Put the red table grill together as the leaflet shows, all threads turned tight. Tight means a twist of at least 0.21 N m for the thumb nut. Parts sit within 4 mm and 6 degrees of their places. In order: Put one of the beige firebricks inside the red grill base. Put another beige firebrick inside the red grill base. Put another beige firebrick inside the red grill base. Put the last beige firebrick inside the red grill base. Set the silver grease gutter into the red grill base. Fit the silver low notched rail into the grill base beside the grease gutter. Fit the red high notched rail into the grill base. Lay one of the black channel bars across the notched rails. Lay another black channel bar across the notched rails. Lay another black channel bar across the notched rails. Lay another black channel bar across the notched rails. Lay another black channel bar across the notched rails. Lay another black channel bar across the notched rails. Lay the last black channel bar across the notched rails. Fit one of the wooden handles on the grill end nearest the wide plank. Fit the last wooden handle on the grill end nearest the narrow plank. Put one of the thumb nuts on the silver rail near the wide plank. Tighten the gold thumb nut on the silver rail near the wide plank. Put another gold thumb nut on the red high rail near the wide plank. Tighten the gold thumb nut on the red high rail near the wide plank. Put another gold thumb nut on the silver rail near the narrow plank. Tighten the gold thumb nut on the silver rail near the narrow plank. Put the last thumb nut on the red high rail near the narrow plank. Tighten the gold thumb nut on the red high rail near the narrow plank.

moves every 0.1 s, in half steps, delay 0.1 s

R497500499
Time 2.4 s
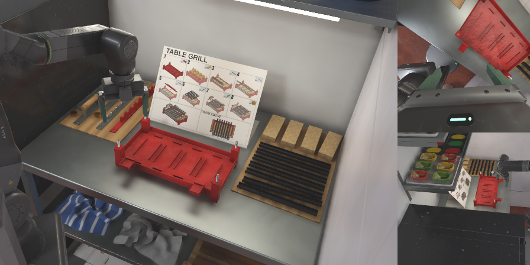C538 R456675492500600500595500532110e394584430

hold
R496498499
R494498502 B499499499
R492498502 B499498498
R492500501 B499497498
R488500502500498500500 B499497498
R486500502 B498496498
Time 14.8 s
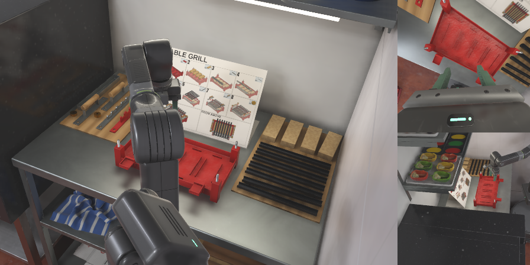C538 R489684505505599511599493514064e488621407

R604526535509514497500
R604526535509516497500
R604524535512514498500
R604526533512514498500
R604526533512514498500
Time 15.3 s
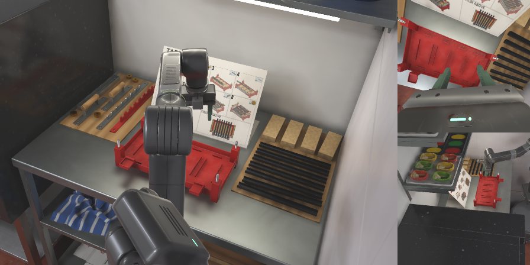C538 R517691515509598519600491500064e494623415

R602526536512516498500
R602524536512516498500
R602526536512514498500
R602526534512514498500
R600526535512514498500
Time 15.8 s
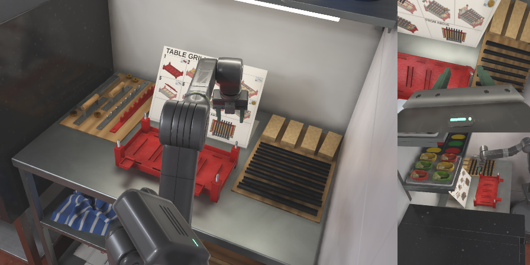C538 R545699525513595528599491486064e503628426

R600526536512514498500
R600526536513514500500
R600526536513514500500
R600528535513514500500
R600530535513514500500
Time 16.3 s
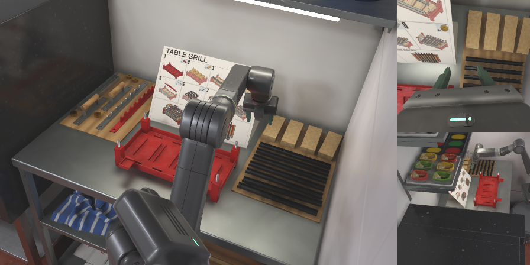C538 R572706536517592536596494472064e516637438

R600530536513514500500
R597530538513514500500
R590530536513512500500
R578530531511510501500
R550526525509508501500
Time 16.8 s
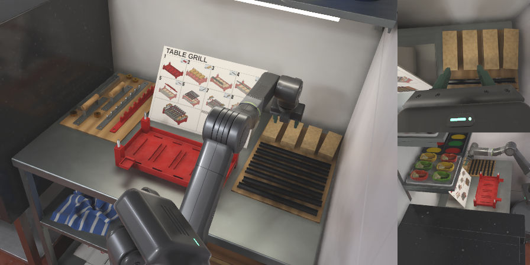C538 R599715546520588543592498460064e530651450

R525522517
R507512508
R501508502
R498502501
R498500501
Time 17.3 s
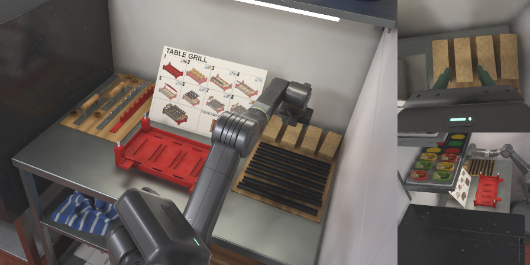C538 R604720549521587545591500458064e533655452

hold
hold
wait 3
R497496497
hold
R497496497
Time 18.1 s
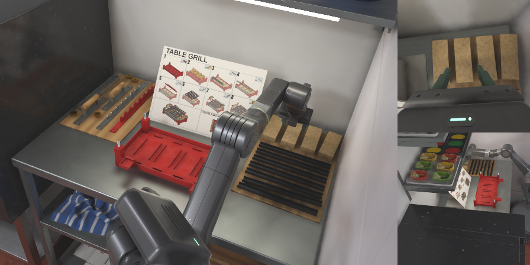C538 R604720549521587545591500458064e533655452

hold
hold
R504520511
R511544526
R515562533
R514560531
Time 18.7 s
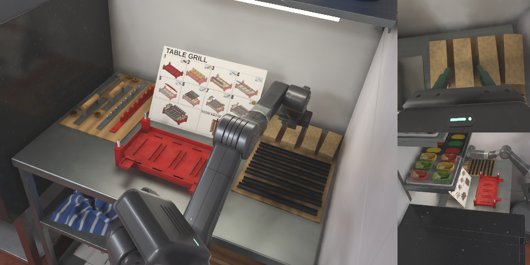C538 R606728554521587545591500458064e535662457

R509544522
R504526513
R502510506
R499506503
R498502501
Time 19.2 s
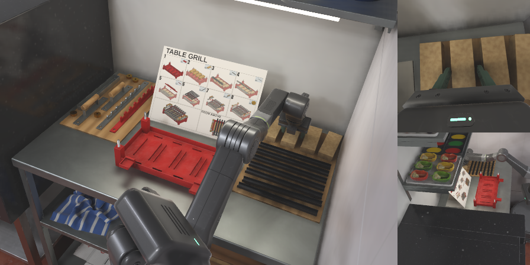C538 R608736558521587545591500458064e537669461

hold
R499496498502500499460
R499498498502500499460
R497498499500500500460
hold
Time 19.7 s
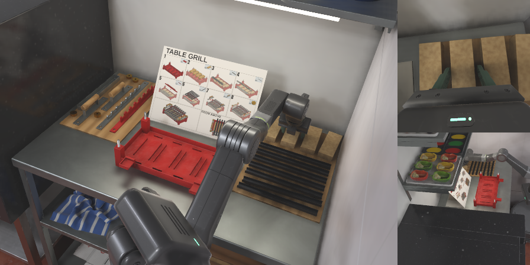C538 R608736558521586546591500458064e537669461

R497498499
hold
hold
R499498498500500500460
R499498498500500500490
